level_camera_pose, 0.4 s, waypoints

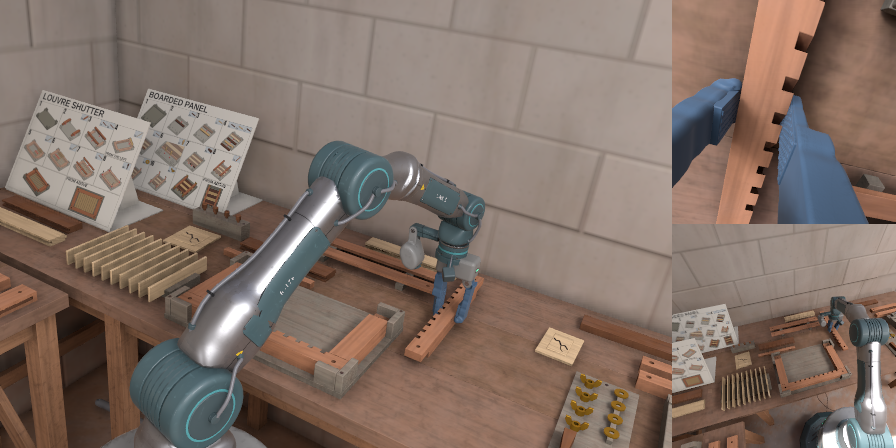R 309 738 1202, 0 100 0, -87 0 50, 35. Base. Camera 761, 4 42 91, 99 -10 0
R577684551500600500413500550035 B500500500

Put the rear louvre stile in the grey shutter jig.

R577679551500600500414500550024
